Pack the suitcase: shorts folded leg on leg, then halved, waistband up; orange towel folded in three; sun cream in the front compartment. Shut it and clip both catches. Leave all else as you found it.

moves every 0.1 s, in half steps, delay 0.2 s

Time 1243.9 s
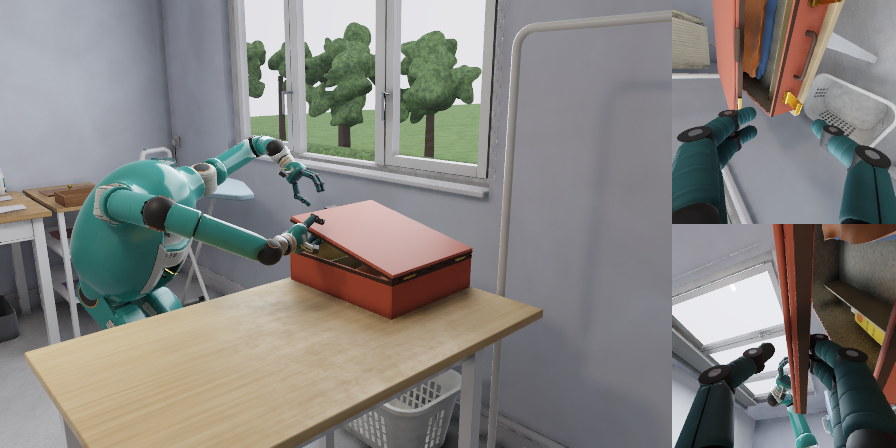C515 R485611655557493582484597519019t500481645i512518646m488518647e383588605 L477605741560567456444574537061t500539645i512462647m488462647e416571836

L522496430493510489500
L521492438495508490500
L520496448495508492500
L517496458496506494500
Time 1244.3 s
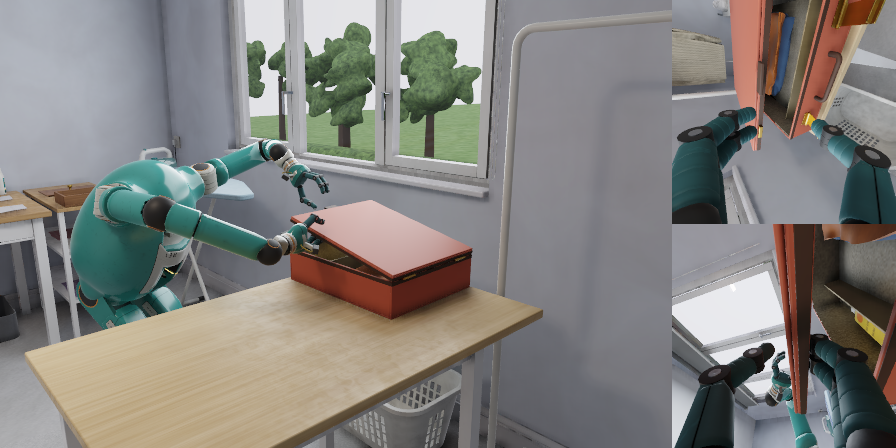C515 R485611655557493582484597519019t500481645i512518646m488518647e383588605 L482604725561561449453579538061t500539645i512462647m488462647e427574827

L510496473498504496500
L505498486
L502500496500500498500
hold
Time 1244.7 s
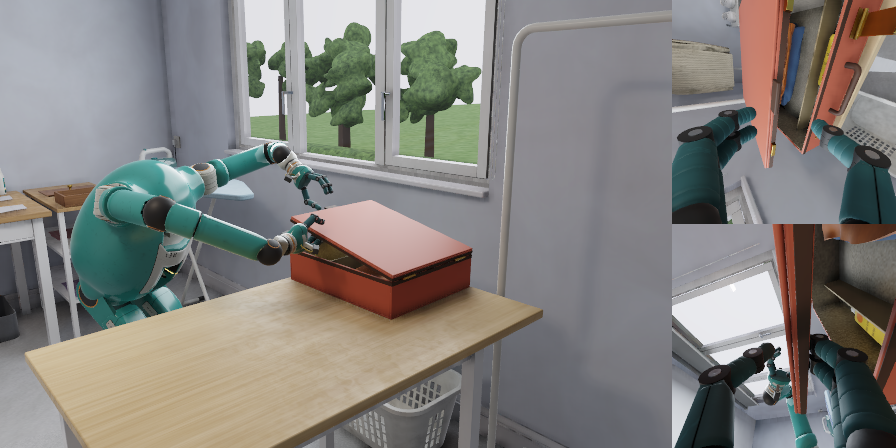C515 R485611655557493582484597519019t500481645i512518646m488518647e383588605 L485603719561558446456582538061t500539645i512462647m488462647e432575823

hold
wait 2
L500500498498502498500
Rm500495498 L502500494496504494500
L505502490493504493500
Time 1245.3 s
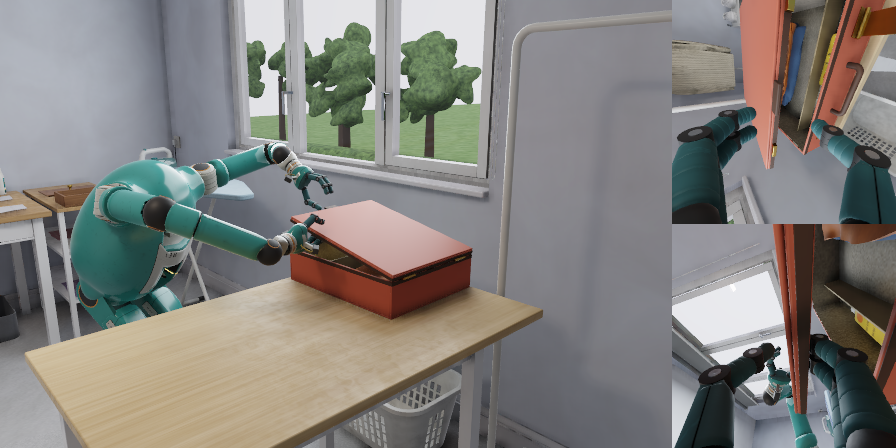C515 R485611655557493582484597519019t500481645i512518646m488518647e383588605 L485603719562557446457582538061t500539645i512462647m488462647e432576823

L507504485491504491500
L509502483491506491500
L511502483491506491500
Rm500495499 L513502483489506491500
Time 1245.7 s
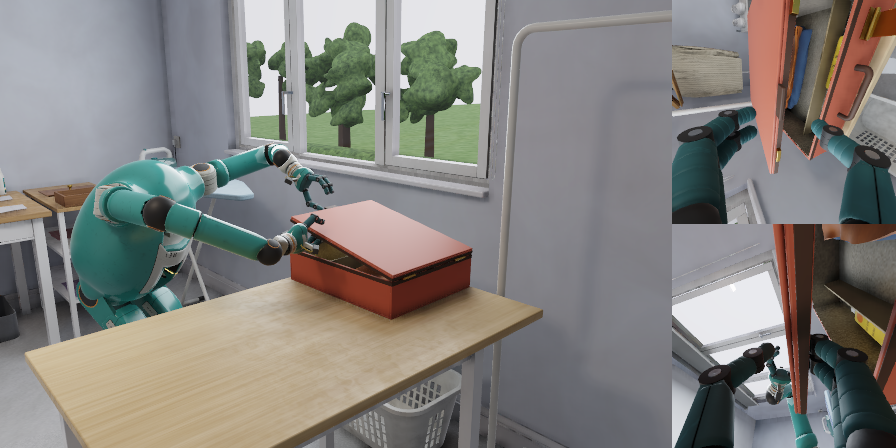C515 R485611655557493582484597519019t500481645i512518646m488518646e383588605 L486604716563551441463586534061t500539645i512462647m488462647e432577823

L513502483489506491500
L514500481491504489500
L514500479491504491500
L514500481491504493500
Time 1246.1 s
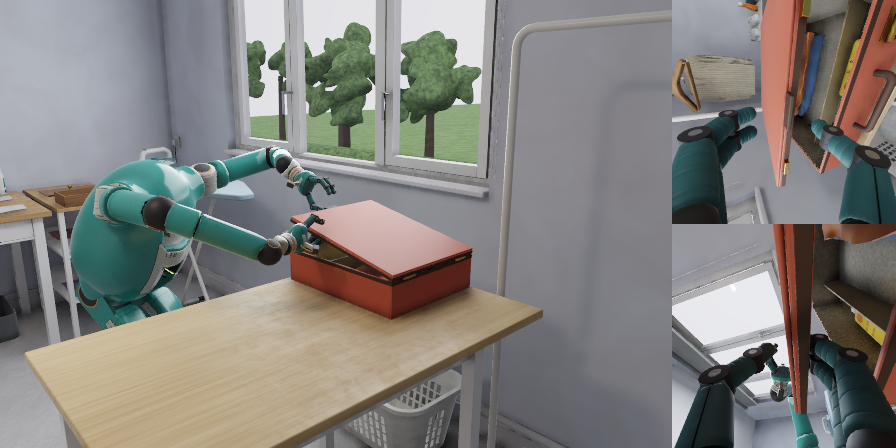C515 R485611655557493582484597519019t500481645i512518646m488518647e383588605 L489604712563541435471591529061t500539645i512462647m488462647e434581822

L513498485493504493500
L509498489
L505496492
L504496496
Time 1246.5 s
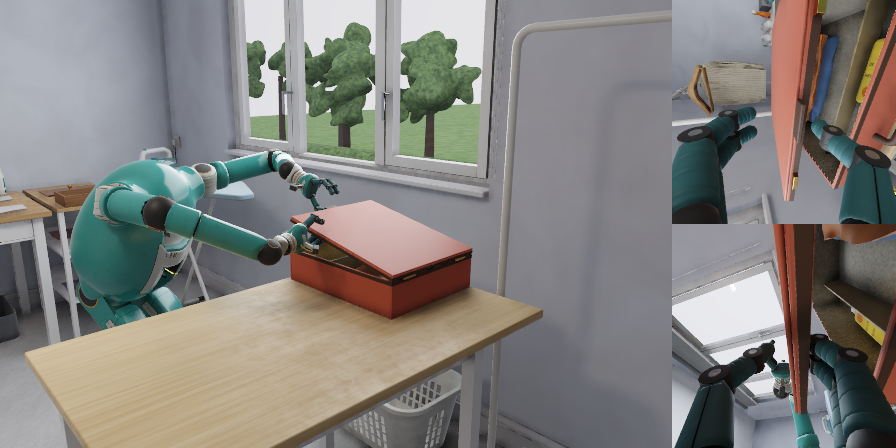C515 R485611655557493582484597519019t500481645i512518646m488518647e383588605 L492603708564534431477594525061t500539645i512462647m488462647e435583821

hold
hold
hold
Rm500494498 L500496498
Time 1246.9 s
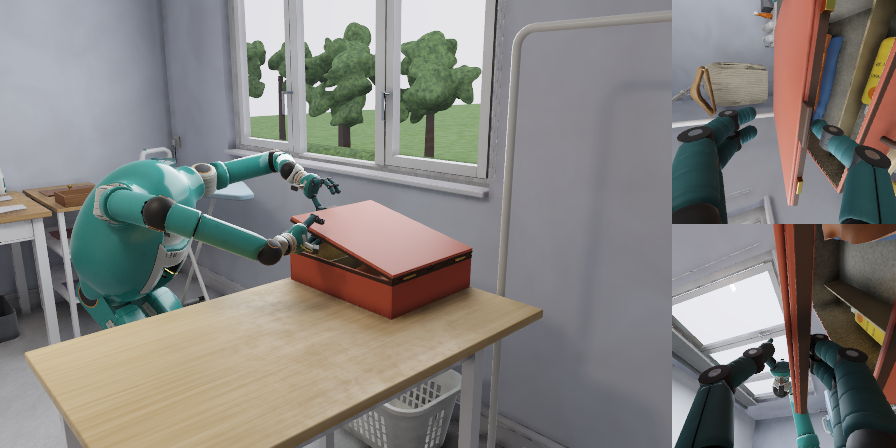C515 R485611655557493582484597519019t500481645i512518646m488518647e383588605 L493603707564534431477594525061t500539645i512462647m488462647e436583820

L500494498
Ri500500501 L502494498
L502494496
L502494496
L500494498
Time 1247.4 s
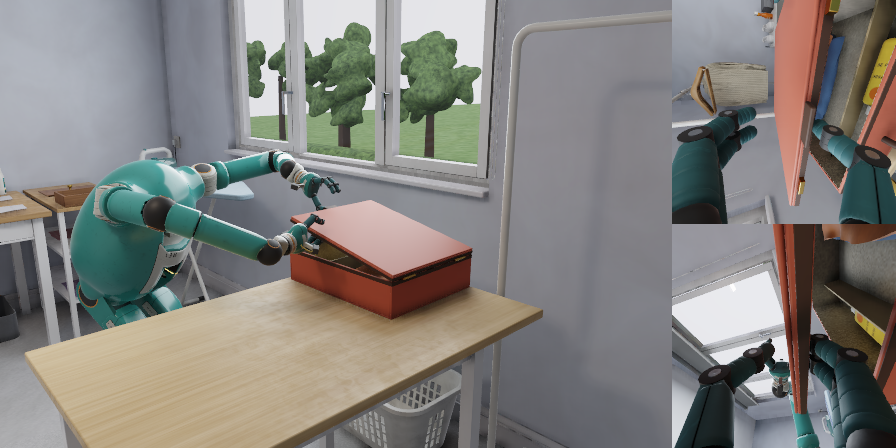C515 R485611655557493582484597519019t500481645i512518647m488518647e383588605 L493602707564534431477594525061t500540645i512462647m488462647e436583819

Ri500500499
hold
L500498498t500498500
hold
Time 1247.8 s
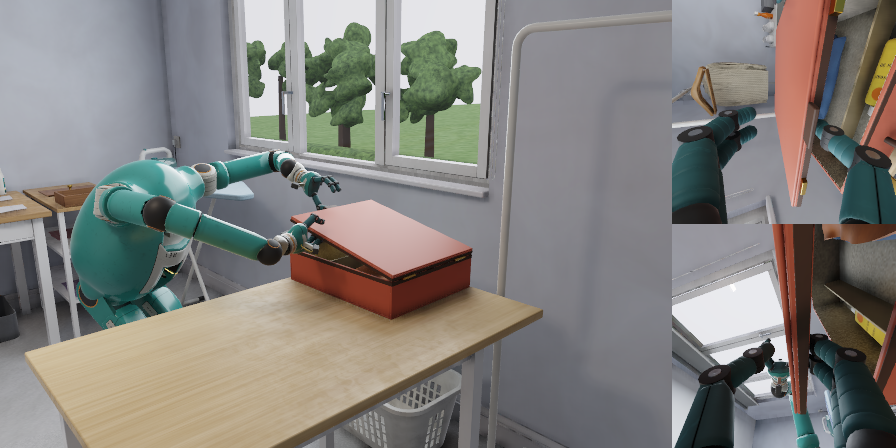C515 R485611655557493582484597519019t500481645i512518646m488517646e383588605 L493601706564534431477594525061t500540645i512462647m488462647e436583819

Rm500495499
hold
Rt500491500i500509500m500506499 Lt500498500
Rt500485500i500515500m500515499 Lt500497500
Rm500517499
Rm500512500
Rm500505501
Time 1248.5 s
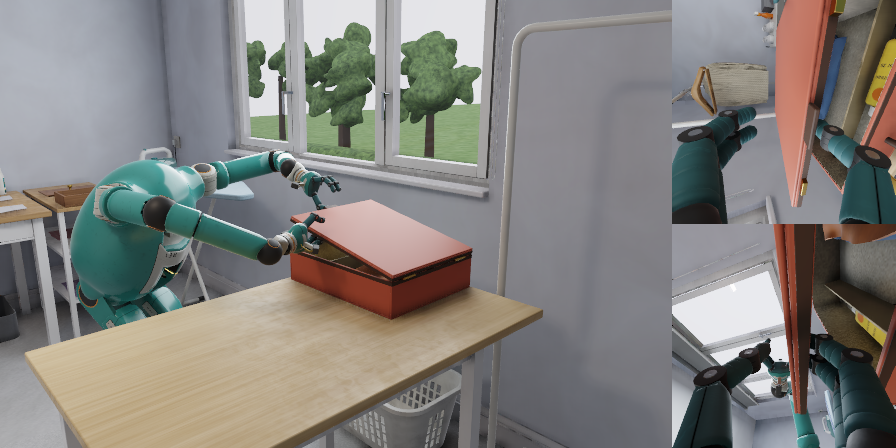C515 R485611655557493582484597519038t500471646i512528646m488525646e383588605 L493601706564534431477594525061t500540646i512462647m488462647e437583819

hold
hold
Lt500496500
hold
hold
L500498500
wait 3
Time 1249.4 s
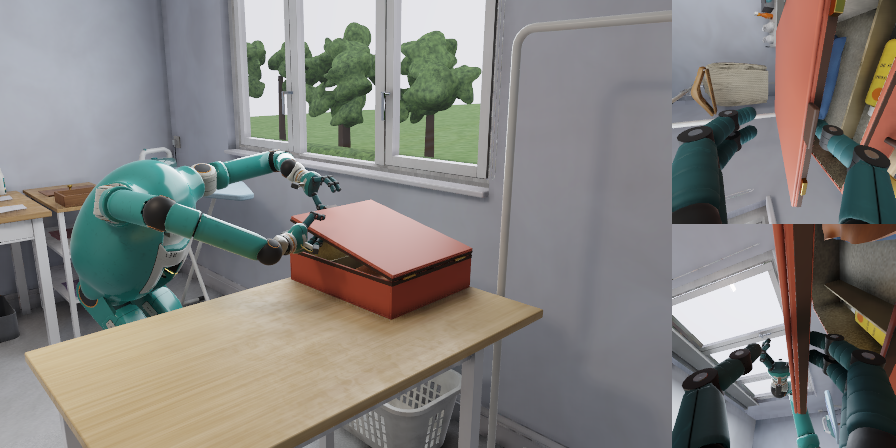C515 R485611655557493582484597519049t500466645i512533646m488533647e383588605 L493601706564534431477594525061t500540645i512462647m488462647e436583819

Lt500496499
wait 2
R494500495 Lt500495499
R489500489
R483500483
R478500480 Lt500496500
R476500476
R476500478
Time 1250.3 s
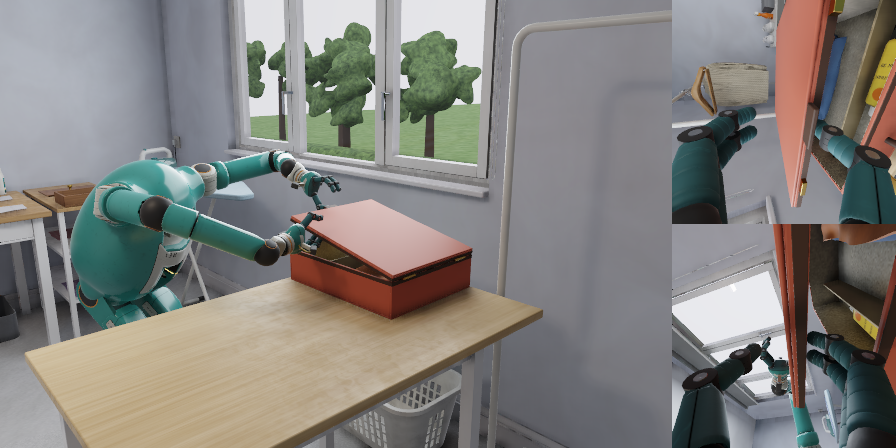C515 R482611652557493582484597519049t500466645i512533646m488533647e380587602 L493601706564534431477594525060t500539645i512462647m488462647e437583819

R480500480
R482500481
R487500485
R491500491
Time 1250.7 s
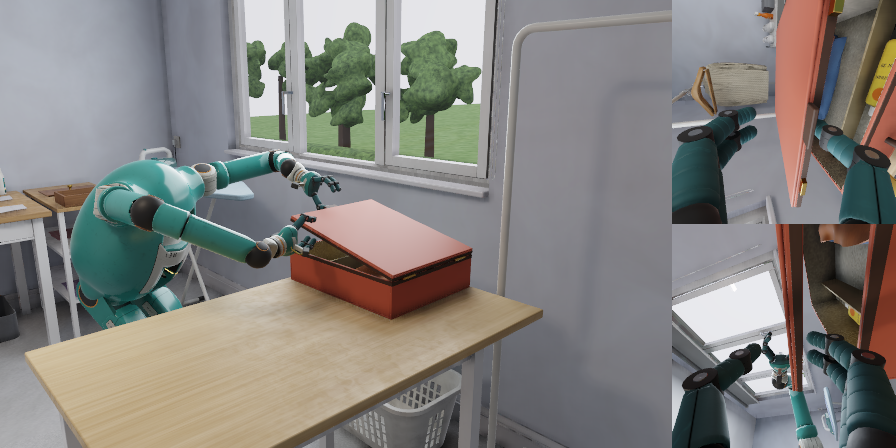C515 R478611648557493582484597519049t500466645i512533646m488533647e376586599 L493601706564534431477594525060t500539645i512462647m488462647e436583819

R496500496
R498500498
hold
hold
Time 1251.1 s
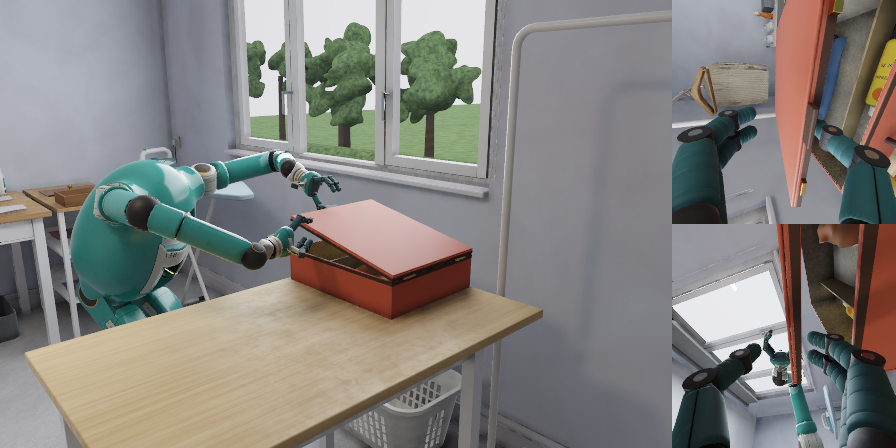C515 R476611646557493582484597519049t500466645i512533646m488533647e374586598 L493601706564534431477594525060t500539645i512462647m488462647e436583819

L500502500t500497500
L498506500
L498510502502500502500
L498512502
L498514502
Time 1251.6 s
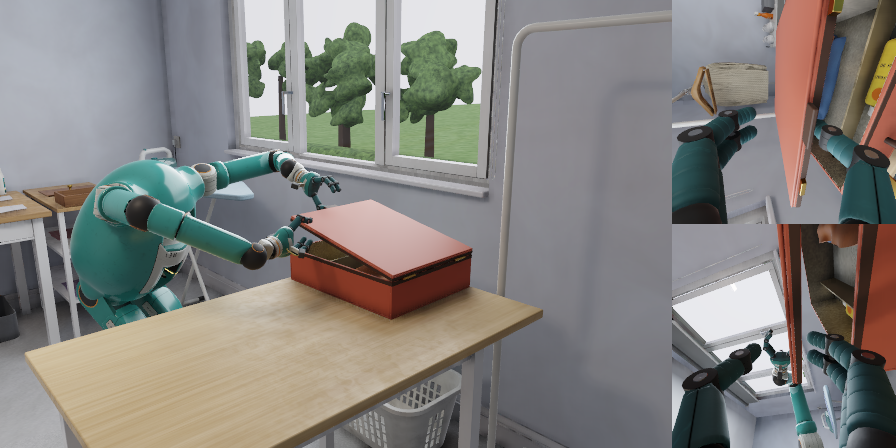C515 R476611646557493582484597519049t500466645i512533646m488533647e374586598 L493602706564535431476594526060t500538646i512462647m488462647e436583819

L498518502
L498520502502500502500t500498500
L498520502e500498498
L498520502
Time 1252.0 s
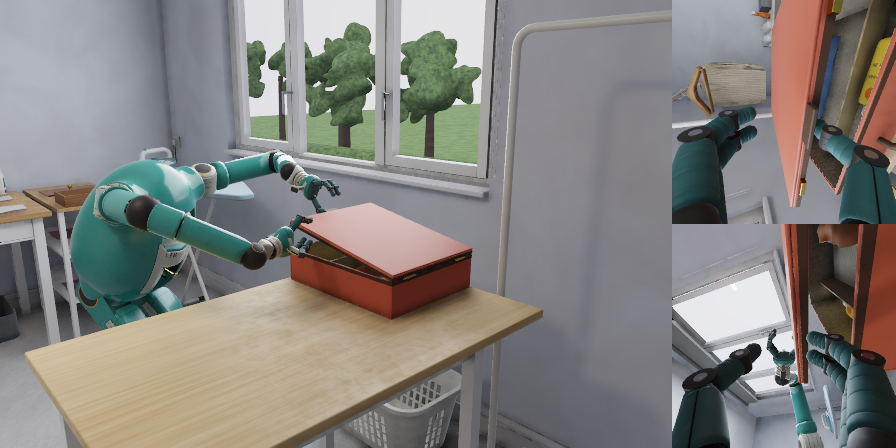C515 R476611646557493582484597519049t500466645i512533646m488533647e374586598 L493606707563536431476593526060t500539646i512462647m488462647e436584820

L498518502
L498520502502500502500
L498520502
L498520500
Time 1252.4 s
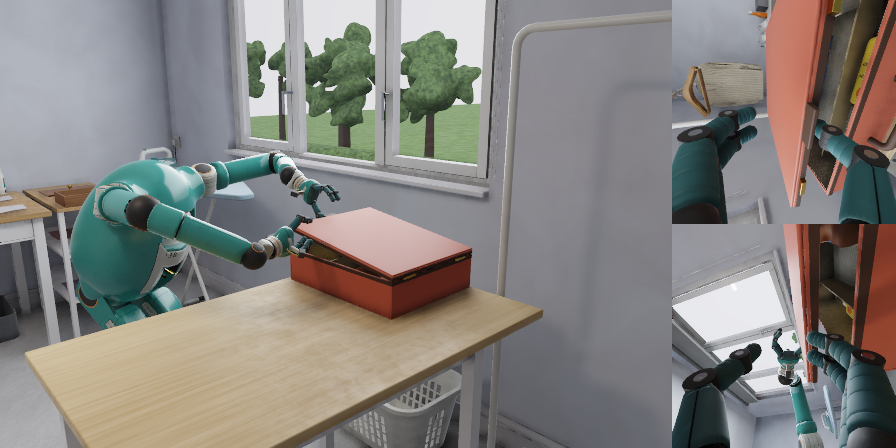C515 R476611646557493582484597519049t500466645i512533646m488533647e375586598 L492610707563537432475593527060t500539646i512462647m488462647e436585820

L498520500502500502500
L500520502
L500518502
L500516500t500498499
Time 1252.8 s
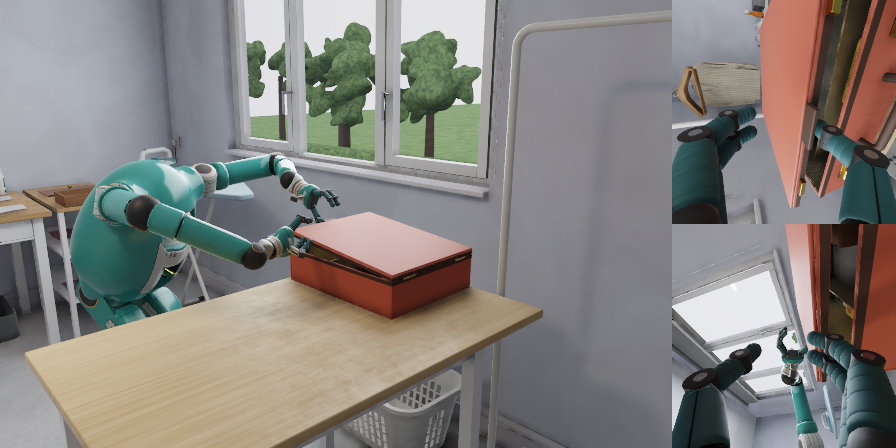C515 R476611646557493582484597519049t500466645i512533646m488533647e375586598 L492615708563538432474592528060t500539646i512462647m488462647e437587820

L500514500
L500514500502500502500
L498512500
L498512500t500498500
